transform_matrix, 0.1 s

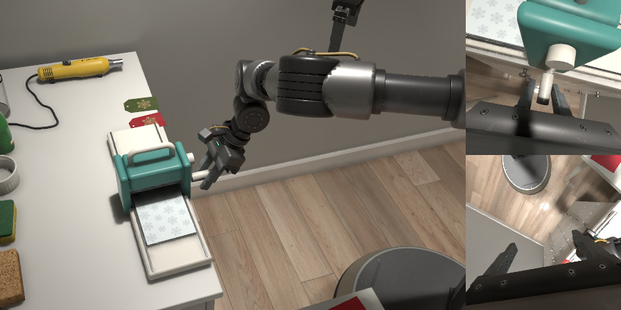R 448 90 357, 0 0 -100, 0 100 0, 110. L 646 313 23, 35 36 -87, 73 -69 0, 32. Camera 274 1033 924, 27 -65 -71, -90 -44 6
right matrix: -1.000 -0.002 -0.001 0.448 -0.002 1.000 -0.001 0.090 0.001 -0.001 -1.000 0.357; gripper: 0.110
left matrix: 0.593 0.728 0.345 0.646 0.631 -0.686 0.361 0.313 0.500 0.004 -0.866 0.023; gripper: 0.032

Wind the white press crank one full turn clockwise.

right matrix: -1.000 -0.001 -0.001 0.448 -0.001 1.000 -0.001 0.089 0.001 -0.001 -1.000 0.357
left matrix: 0.593 0.727 0.346 0.644 0.631 -0.687 0.361 0.310 0.500 0.004 -0.866 0.027; gripper: 0.072
